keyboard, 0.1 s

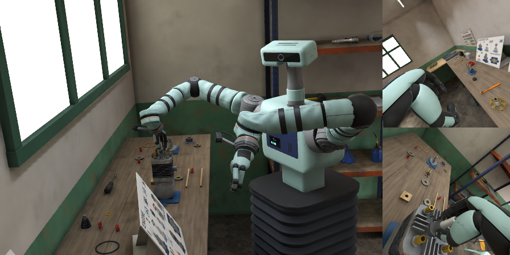R -178 643 1881, 0 100 0, 40 0 92, 14, tips 13 29 103, 20 56 105, 6 55 105. L 70 473 1020, -31 91 -28, 0 30 95, 13, tips 14 -21 91, 14 -57 91, 6 -36 62. Base. Camera 886, -2 28 96, 100 7 0

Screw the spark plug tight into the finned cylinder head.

R> e12 x14
